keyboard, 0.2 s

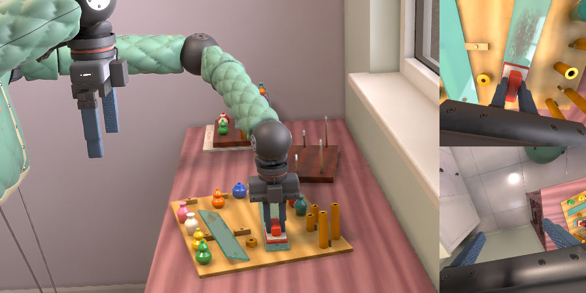R -194 283 944, 0 100 0, 4 0 100, 110. L 81 655 1374, 0 100 0, 100 0 1, 21. Base. Camera 1463, -2 31 95, 100 7 0

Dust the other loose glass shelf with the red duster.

L> f7 w2 x8
